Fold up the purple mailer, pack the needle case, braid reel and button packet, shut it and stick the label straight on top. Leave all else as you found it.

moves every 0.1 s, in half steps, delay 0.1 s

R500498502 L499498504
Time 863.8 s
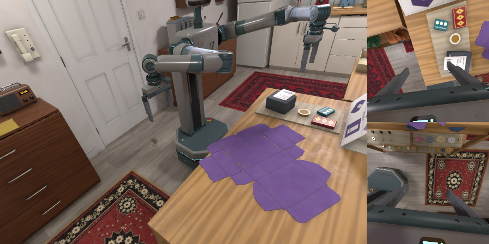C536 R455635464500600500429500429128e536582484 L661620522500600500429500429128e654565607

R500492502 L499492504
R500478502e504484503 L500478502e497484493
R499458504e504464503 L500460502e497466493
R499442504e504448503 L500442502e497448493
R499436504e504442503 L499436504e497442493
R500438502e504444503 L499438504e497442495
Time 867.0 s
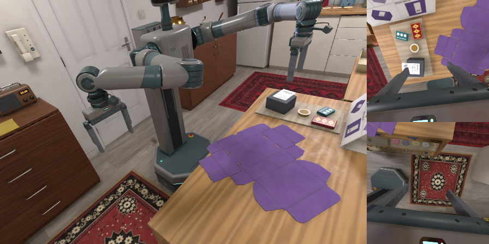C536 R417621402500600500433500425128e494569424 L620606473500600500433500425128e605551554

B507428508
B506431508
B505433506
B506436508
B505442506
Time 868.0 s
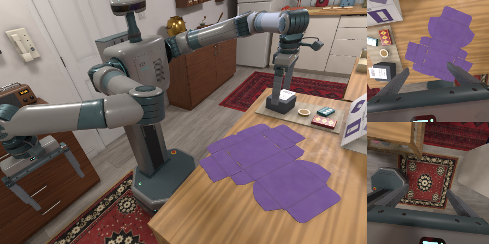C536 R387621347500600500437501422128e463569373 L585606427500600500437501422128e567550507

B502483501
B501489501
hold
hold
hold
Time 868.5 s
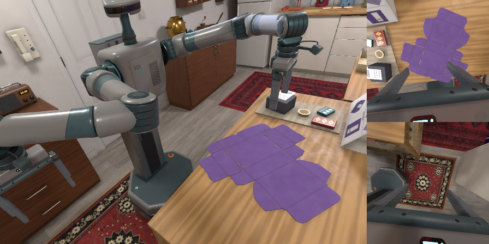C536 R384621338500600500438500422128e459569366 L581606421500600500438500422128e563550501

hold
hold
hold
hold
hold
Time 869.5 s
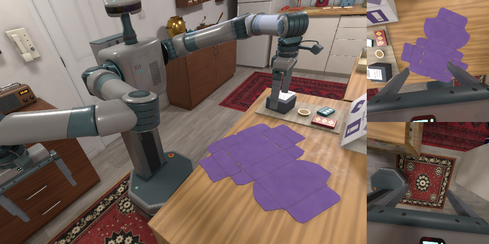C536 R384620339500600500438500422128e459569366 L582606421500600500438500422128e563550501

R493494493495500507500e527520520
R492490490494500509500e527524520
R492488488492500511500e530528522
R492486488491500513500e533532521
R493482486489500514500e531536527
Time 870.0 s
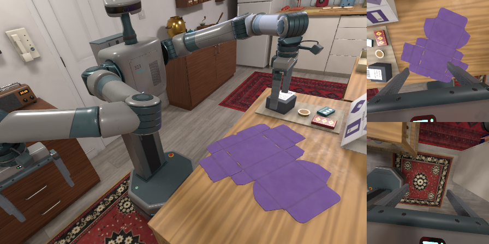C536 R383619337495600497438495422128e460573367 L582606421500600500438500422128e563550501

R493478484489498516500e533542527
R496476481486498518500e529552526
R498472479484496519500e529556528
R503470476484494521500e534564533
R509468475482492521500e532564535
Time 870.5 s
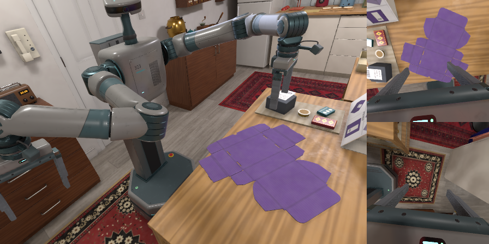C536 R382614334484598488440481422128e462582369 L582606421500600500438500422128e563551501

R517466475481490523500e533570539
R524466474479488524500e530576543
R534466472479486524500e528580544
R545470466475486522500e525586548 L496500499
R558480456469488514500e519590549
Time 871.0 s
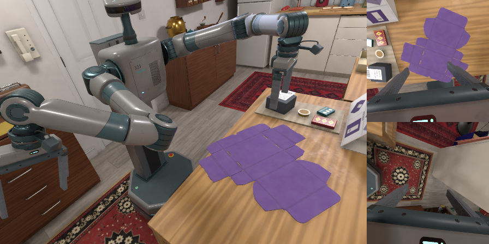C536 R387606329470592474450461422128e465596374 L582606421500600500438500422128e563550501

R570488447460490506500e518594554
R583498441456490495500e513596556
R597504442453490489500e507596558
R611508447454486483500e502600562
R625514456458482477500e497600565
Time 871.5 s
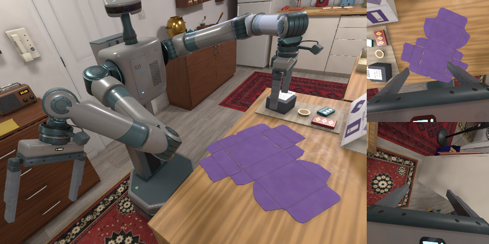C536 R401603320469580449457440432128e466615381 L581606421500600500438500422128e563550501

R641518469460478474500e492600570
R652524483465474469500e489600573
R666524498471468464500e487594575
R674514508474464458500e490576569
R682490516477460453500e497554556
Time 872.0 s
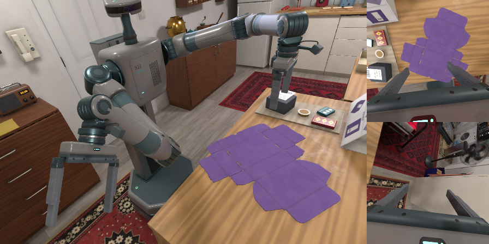C536 R429606314490567427454431443128e463635393 L581606421500600500438500422128e563550501

R699464523478450455500e508532544
R727446539480432469500e513516535
R755440561475412491500e515508529
R773446593472396509500e515506527
R780460629470388518500e515504527
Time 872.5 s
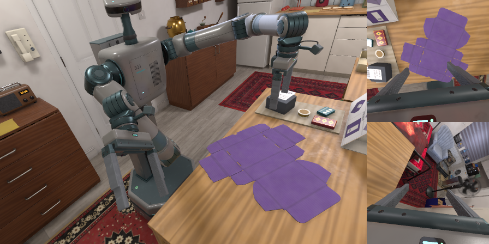C536 R471600320533553422461433437128e462643400 L581606421500600500438500422128e563550501

R775480657476390520500e512502521
R758504668486402518500e507498507
R732532666500418518500e501494494
R704564663512434521500e499490485
R674592659519444526500e496488481
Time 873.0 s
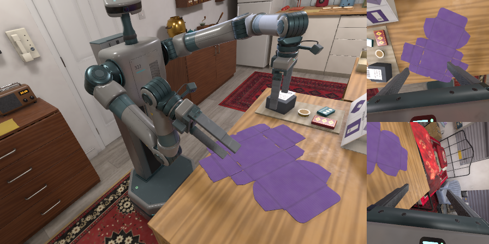C536 R524597349571552452515423438128e462643402 L581606421500600500438500422128e563550501

R639604650525458527500e493484472
R594582621529480520500e492474458
R553546582531502510500e490464447
R522514545530520502500e488456438
R506502524531528498500e488450438
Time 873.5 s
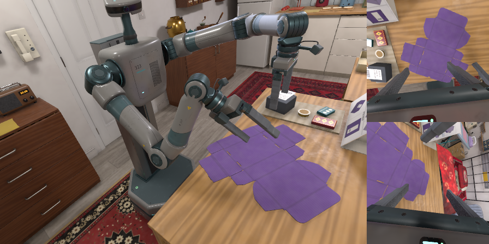C536 R551612375571567478541436435128e459640394 L582606421500600500438500422128e563550501

R497500514531534498500e486446436
R492504509531536498500e485446440
R489510504529538500500e487444442
R484516501529538500500e486446448
R478524496528540502500e485446450
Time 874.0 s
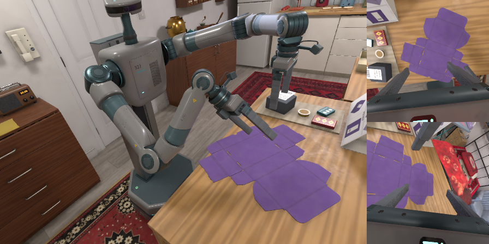C536 R552613381566572478525451417128e454631381 L581606421500600500438500422128e563550501

R475528493528542502500e483446452
R472532488528542502500e484448456
R469536484526544501500e483448460
R465536479526544503500e483450462
R462538476524546503500e486450467
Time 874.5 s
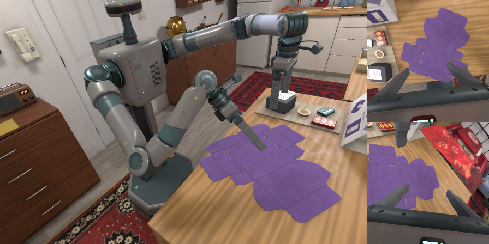C536 R548619379558577473497469405128e447622370 L581606421500600500438500422128e563550501

R458540475524546503500e486452469
R454540473522546502500e485454471
R453540470520546502500e485456473
R451540468520546502500e485456475
R451538468518546502500e488460479
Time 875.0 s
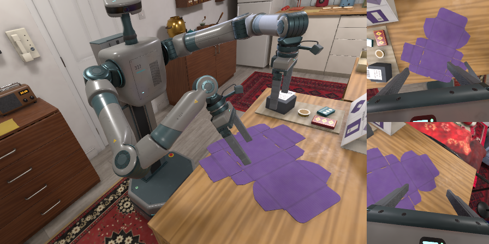C536 R540626374547583468466484407128e440614361 L581606421500600500438500422128e563550501

R450538466516546501500e489460482
R449536468514544501500e489464484
R449534468514542501500e489464484
R451532468512540500500e491468486
R451530468512540502500e494470489
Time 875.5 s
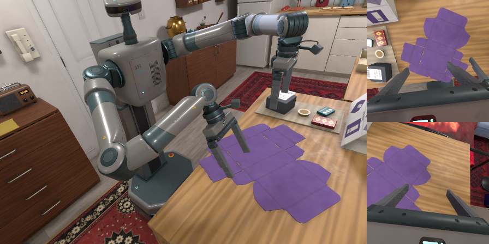C536 R532633368537586465441492419128e433606356 L581606421500600500438500422128e563550501

R453528470510538502500e498472491
R455526471510536500500e496472491
R456524475508532500500e497478493
R458522475506530499500e497478493
R462520478506528501500e505482497
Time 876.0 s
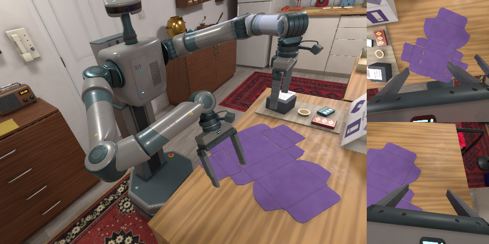C536 R523639361526589463421498439128e427601352 L581606421500600500438500422128e563550501

R465518481504524501500e508486500
R471514482504522501500e508486500
R474512487504518499500e508486500
R478510487504516499500e510486500
R480510490502512500500
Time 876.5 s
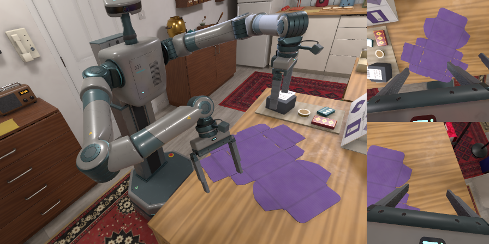C536 R516642358520590461412499453128e424598350 L581606421500600500438500422128e563550501

R485508493502510500500
R489506496
hold
hold
hold
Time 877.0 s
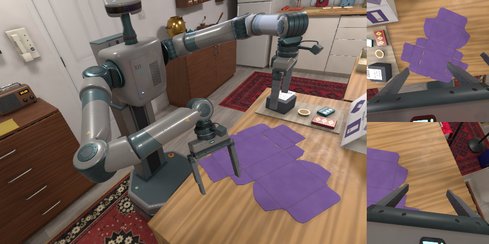C536 R514643356517591461409500459128e422598350 L581606421500600500438500422128e563550501

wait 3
R496502499
hold
hold
R509508528500500500461 L522532500493510495476
R523514558500500500460 L547562499486520489460
R535520582500500500460e586506529 L571590502479528484460
R540522587500500500460e592488530 L581598502477530483460
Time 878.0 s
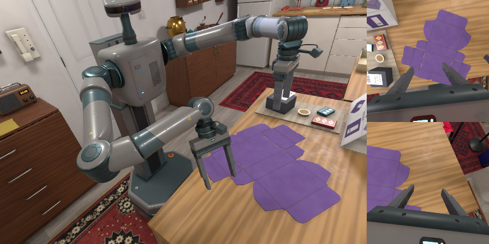C536 R516645361517591462409500459083e425598351 L586611421503600496433499425086e564553503

R537524583500500500460e588490532 L581600502475532481500
R532530574500500498460e583498535 L578598499475532481475
R526544564500500498460 L576598499475532481500
R522562553500500498485 L578598499475532481476
R513588535 L575600501475532481500
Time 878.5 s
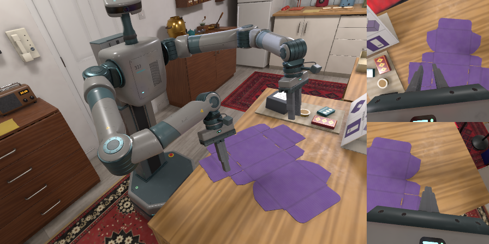C536 R523650377517591461409500459000e437599355 L602631421512597478418497442018e571566515

R506602522 L569600501475532481495e517578567
R500582508 L559604502479526484500
R497548504 L547608501484518489500
R498518500 L529616500
L514616501
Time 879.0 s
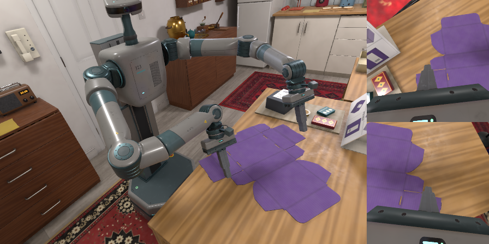C536 R525665380517591461409500459000e439608359 L615652421516591462409499458000e574580524

L504588501
L498550500
L498518500500500498500
hold
hold
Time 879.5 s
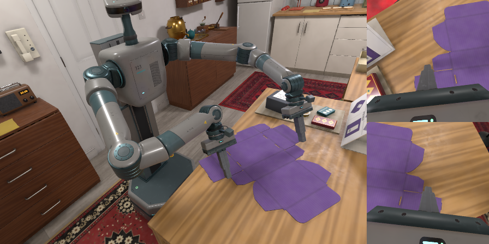C536 R525666380517591461409500459000e439608359 L617665422517591461409500459000e573590524

hold
hold
hold
L492498498
hold
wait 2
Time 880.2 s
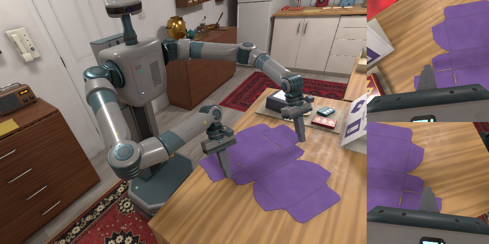C536 R525666380517591461409500459000e439608359 L616665421517591462409500459000e573590524

hold
R498516500 L496516499
R498530498 L496530499e496520501
R498538500 L496536499e496522499
R498532502 L494530501e497518504
R500520510500500500500 L487520506e499516514
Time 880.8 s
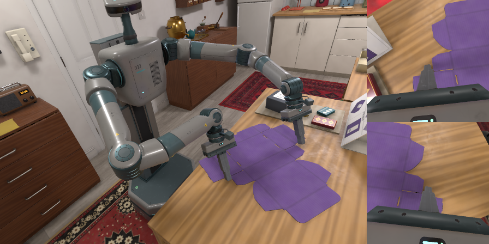C536 R525670380517591461409500459000e439610359 L616669421517591462409500459000e572591523

R498508518 L479510512e503508525
R493506515502496500500 L472504519500496500500
R488506508504492503500 L467504522504494501500
R480506500507490504500 L460504527505490503500
R473506493509488504500 L453504529509488506500
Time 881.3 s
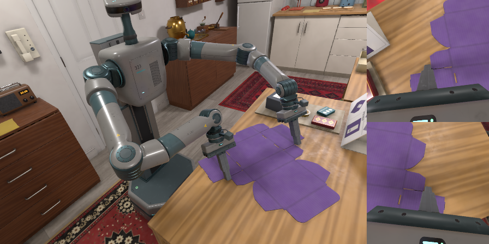C536 R525671382518591462410500457000e439611360 L613671424518591462410500457000e573591526

R468506487509484506500 L444504536511484506500
R465506483511482506500e476486485 L435504540511482506500
R461506480511478508500 L423506548513478507500
R457506479513476509500 L415506550513476509500
R455506479515474509500 L403506556516474511500e504494529
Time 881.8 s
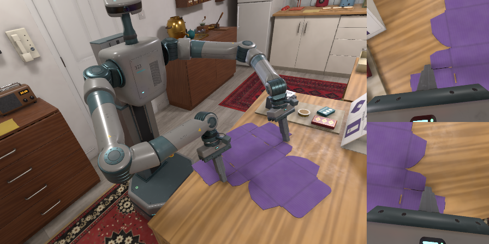C536 R519671380518594471415500447000e432609356 L602671432520593470415501447000e574589531

R455506479515474509500 L399506557516474513500e504492529
R457506481514474511500 L397506559516474513500e504492531
R458506484512474511500 L399506557515474515500e503498527
R462506486510476510500 L404506554513476515500e502502523
R465506489510478510500 L411506548512478513500e502504523
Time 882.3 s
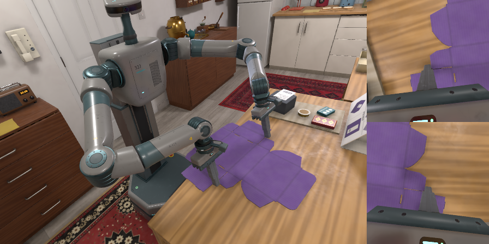C536 R511671377516597483426500433000e422606352 L583671443517597482426500432000e575587535

R469506492508480510500 L421506539510480510500e502506523
R473506495508482510500 L432506533508484510500e501506516
R476506495507486507500 L441506529508486510500
R481502494505488505500 L450504525507488507500
R490492488 L471492515
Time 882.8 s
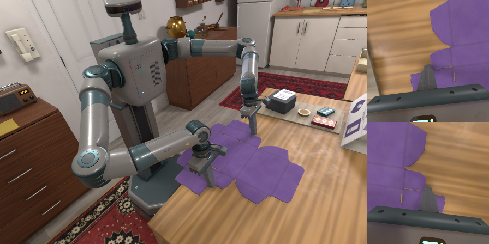C536 R507672375511599490435500424000e417604350 L570672450513599489436500424000e575586536

R500476482 L491478506
R513454476 L498454500
R525440476503498495500 L496438499500498502510
R543448468511496486500 L486444499498488510507
R557466458520494473500 L482460498496476520500
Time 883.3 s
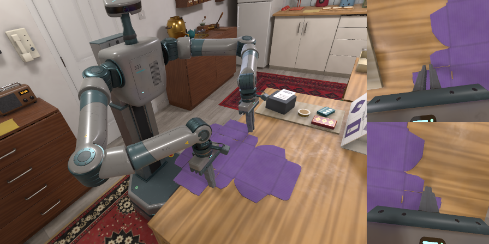C536 R508665372512599492438501422000e417601349 L567665451511599491438500422010e575584537

R571482449525492464500 L476478497495468527503
R578490444529490459500 L472490497494462531508
R585492443529490457500e501522506 L468494498494462531500e503514537
R591494445529490457500 L466496497494460531503e500514539
R599498444529490457500 L464498499494460531500
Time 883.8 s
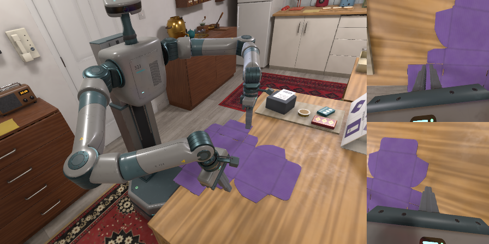C536 R523661362534593512446529421000e413603349 L563661451495599488458487410015e575584540

R607504446531490459500 L464500499494460531504
R612510449530490461500 L465500499494462531500
R613512453530490463500 L468498498494464529504
R604516459527490467500 L468498498495466527500
R594516466525490468500 L468498498495468527500
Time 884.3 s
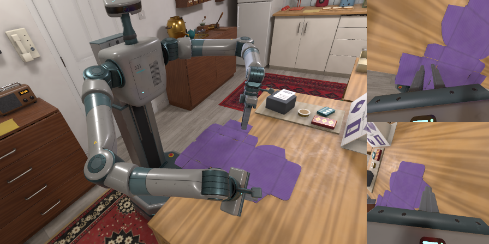C536 R545662352554577534463558427000e423611353 L556660451479596480488477403023e575587546

R580522479522492474500 L468498498495468527504
R567532501514494482500 L467500500495466527500
R554538517 L466498497494464529504
R535532519501500496500 L464498497494462529500
L462498498494460531504
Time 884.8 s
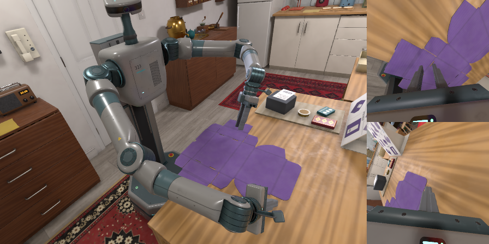C536 R560667350562564545476571433000e444614364 L550660450467589470515474405031e574591552

L462498498494460531500
L462498498493460533504
R498502502 L464500497494462531500e488520561
L466502497494460531503
L466504497494462531500
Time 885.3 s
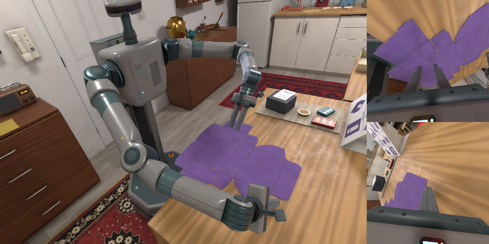C536 R561668351562564545476570433000e446615366 L544659450459580456546476414042e572596561

L464508499495462534500
L460516498497464536500
L456526497500466539500
L454534495502468541500
L456534495503474537500
